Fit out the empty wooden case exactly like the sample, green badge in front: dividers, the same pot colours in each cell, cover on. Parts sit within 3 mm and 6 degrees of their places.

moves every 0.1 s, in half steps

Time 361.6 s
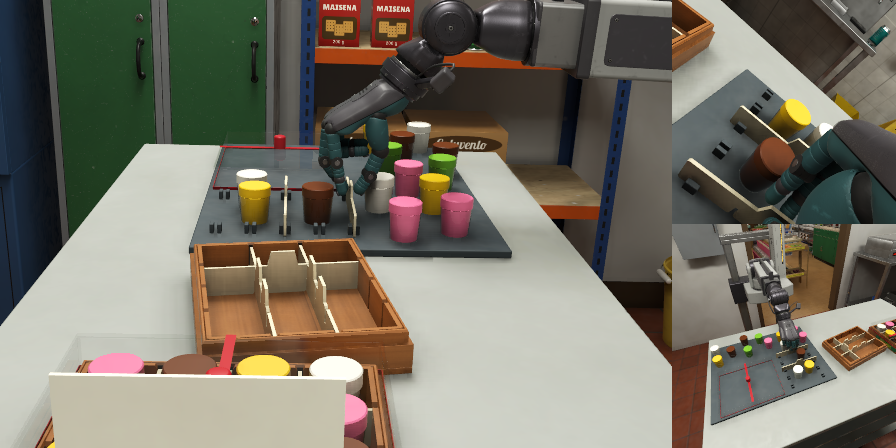C520 R504577507500600500400500494006t515538622i524560622m506557623r491531578l482532570e557528513

Ri500498500
Rt500499500i500499500
Rt500504499i500498500m500497499r500500498l501500500
Rt500501500m501500500r500500499l500501501
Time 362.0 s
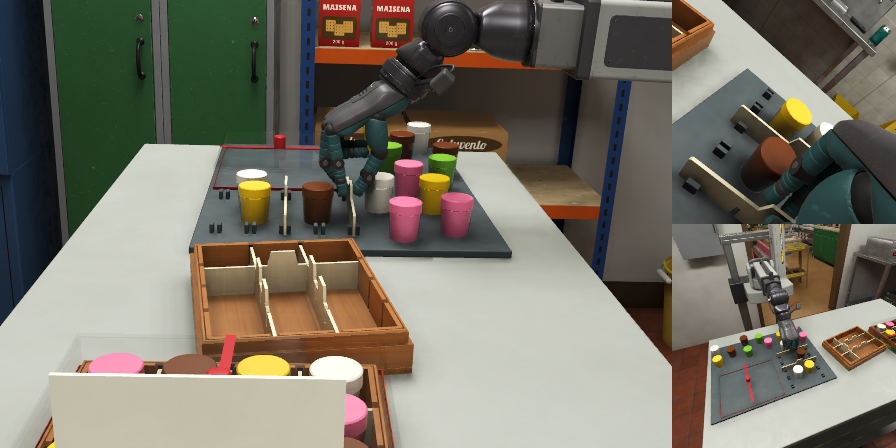C520 R504577507500600500400500494003t515539622i524558622m506556623r491531578l482532570e557528513

Rm500499500
R498496501t501505498i499497499m500497498r500499498l501500499
R500476500t501510496i499495499m499494497r500499496l502499496
R500452500
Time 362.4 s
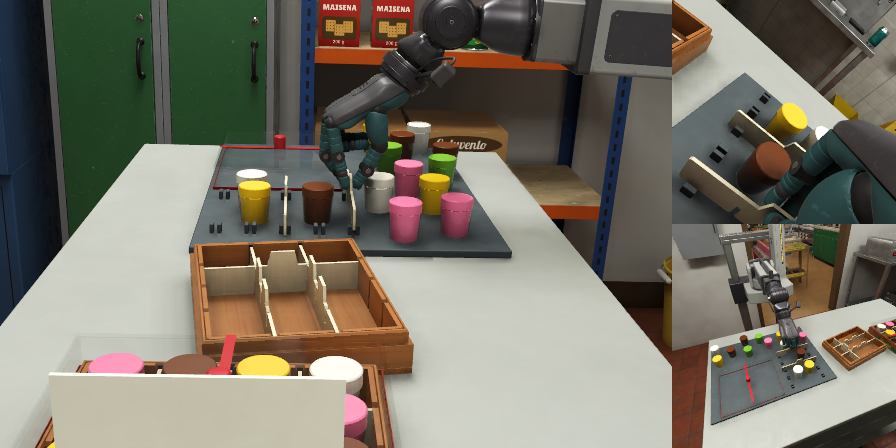C520 R504574507500600500400500494000t515541621i523556621m506555622r492531576l482531568e557526513

R500434500r500499496l502499496
R498428495499502498500t501509497i499495499m500495498r500499496l501499496
R493442468499508498500r500499496l501499496
R488460438500518500500r500499496l501499496
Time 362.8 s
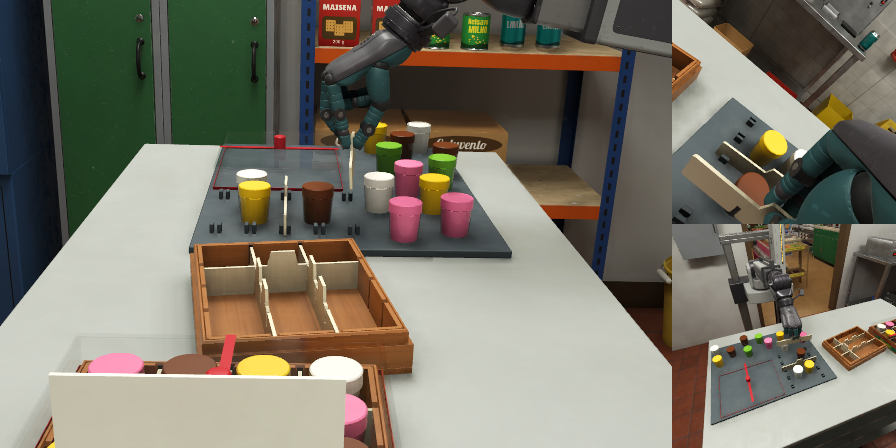C520 R503560502500600500400500499000t515541621i523555621m506555622r492529572l483530563e556515510

R484480413499532503500r500499496l501500496
R483494402498542501500m500494498r500499496
R484498404498546501500r500499496
R486500410499548503500r500500496l500501498
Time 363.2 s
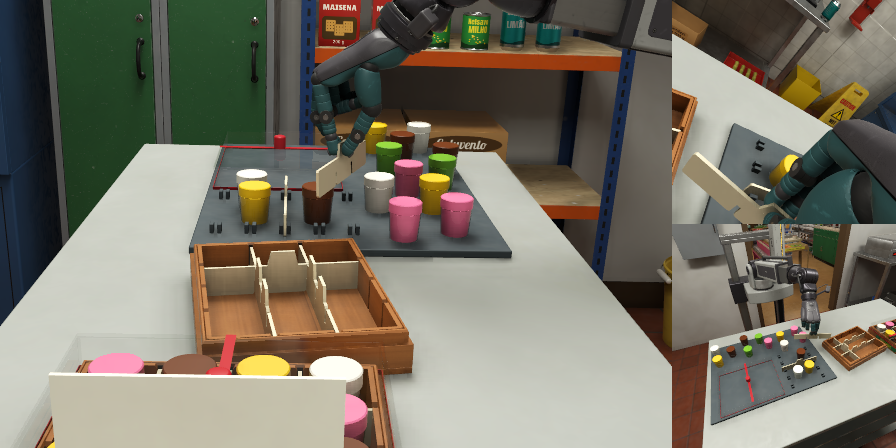C520 R500558482499600499405499530000t516541621i523555621m507554623r492528568l484530559e553513487

R487500416499548503500
R486500419499548503500
R485500421499548503500t500510496m499495498r500500497
R486502423499548503500
